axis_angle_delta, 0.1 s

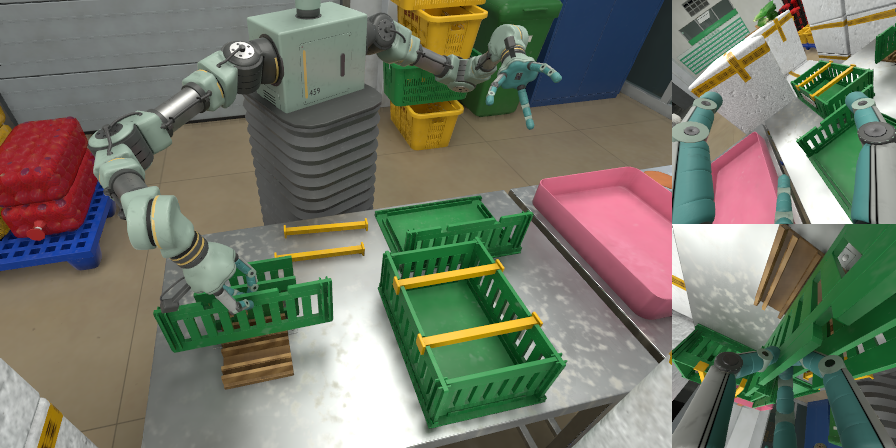R 504 -475 169, 18 40 -90, -91 40 0, 2, tips 0 -13 145, 6 5 144, -4 5 145. L 521 282 358, 73 -62 -29, -64 -77 2, 142, tips 0 82 147, 71 -41 147, -71 -41 147. Base. Camera 986 -613 776, -60 44 -67, 59 81 -1

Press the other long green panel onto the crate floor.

right position: 0.9 3.5 6.5; gripper: 4.2; thumb: 0.0 3.2 -2.3; index: -3.4 -2.1 -3.6; middle: 3.5 -2.3 -4.0
left position: 0.0 0.0 0.0
base: 0.0 0.0 0.0
